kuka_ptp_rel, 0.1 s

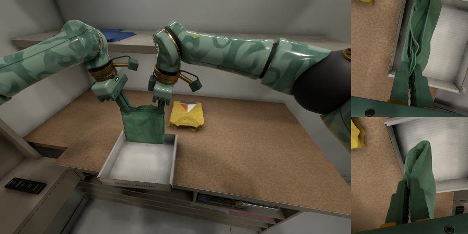R joints 114 -1 -93 67 -105 94 -50, 541 96 238, 10 21 -97, -99 0 -10, 5. L joints 103 47 -76 97 133 -112 -3, 537 214 239, 11 -21 -97, -99 -1 -11, 5. Torso joints 272. Base. Head 6 40. Camera 178 10 516, 76 7 -65, 10 -100 0

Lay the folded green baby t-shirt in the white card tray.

R: GRIP(0.0)
L: PTP_REL {A1 0.00, A2 -0.05, A3 -0.01, A4 -0.06, A5 -0.01, A6 -0.01, A7 0.00}
L: GRIP(0.0)
SET_base({forward -1.0, left 4.4, turn_left 0.02})
